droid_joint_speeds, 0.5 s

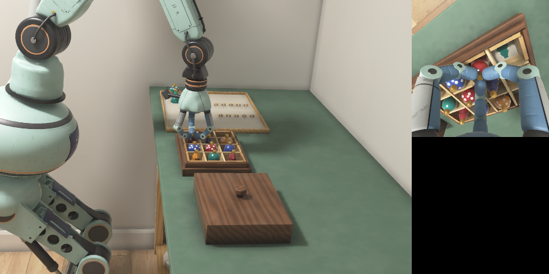R joints 16 24 119 8 27 -53, 378 -113 46, 0 1 -100, 86 50 1, 9, tips 0 -13 132, 11 6 132, -11 6 132. Torso joints 204. Base. Camera 186 -1569 660, 14 91 -38, 99 -13 7

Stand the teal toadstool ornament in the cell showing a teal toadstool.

[0.00, 0.00, 0.00, 0.00, 0.00, 0.00, 0.87, 0.000, -0.008, 0.001, 0.006, 0.005, 0.001, -0.006, 0.003, 0.000, 0.000, 0.000, 0.000, 0.000]
